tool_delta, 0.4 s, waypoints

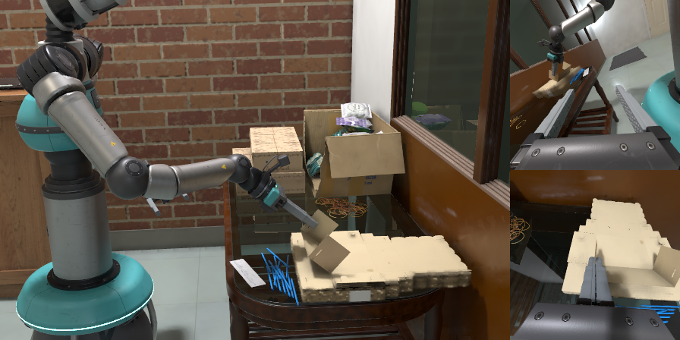R 126 556 1336, 78 63 3, 3 0 -100, 0. L -254 598 1596, 38 7 -92, -87 38 -33, 80. Camera 1144, -1 30 95, 100 2 0

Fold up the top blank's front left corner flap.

R512499509500471500500 L500500500
